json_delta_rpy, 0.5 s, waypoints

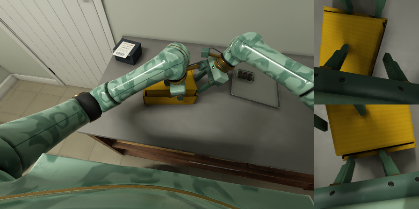R 529 -120 83, -6 43 -90, 99 17 1, 54. L 483 -38 101, 30 -21 -93, -95 -16 -27, 76. Base. Head 8 61. Camera 154 9 536, 48 7 -87, 14 -99 0

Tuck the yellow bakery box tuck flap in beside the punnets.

{"right": {"position": {"x": -0.5, "y": -0.4, "z": -9.3}, "rotation": {"roll": -0.8, "pitch": 0.1, "yaw": 0.0}}, "left": {"position": {"x": -4.3, "y": -1.3, "z": -13.7}, "rotation": {"roll": -0.8, "pitch": 5.5, "yaw": 0.0}}, "base": {"forward": 0.2, "left": 0.1, "turn_left": 0.0}}
